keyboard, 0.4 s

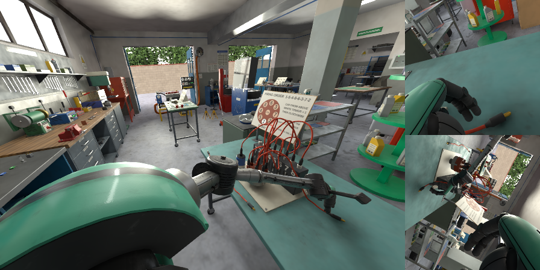R 527 202 -106, 73 33 60, -65 5 76, 24, tips 15 27 124, 23 66 126, 6 67 125, -10 40 66, -21 39 60. L 484 532 393, 25 96 -9, -69 11 -72, 24, tips 15 -28 124, 24 -66 125, 6 -66 125, -10 -40 66, -21 -39 59. Base. Head 60 22. Camera 1387, -3 41 91, 100 6 0

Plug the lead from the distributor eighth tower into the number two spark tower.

L> d22 f16 s4 q2
